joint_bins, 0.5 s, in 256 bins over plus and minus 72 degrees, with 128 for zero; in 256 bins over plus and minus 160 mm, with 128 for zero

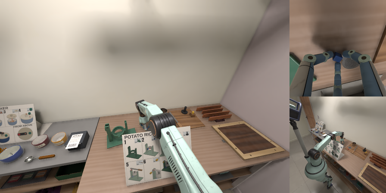R joints -10 68 43 -9 74 139, 645 82 18, -13 -16 -98, -58 -79 20, 29, tips 0 -22 146, 20 12 147, -20 11 147. Torso joints 316. Base. Camera 56 195 731, 84 -14 -53, -17 -99 0

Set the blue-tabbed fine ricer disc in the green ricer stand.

128 128 129 128 128 128 36 128 136 127 125 127 128 131 127 128 128 128 128 128
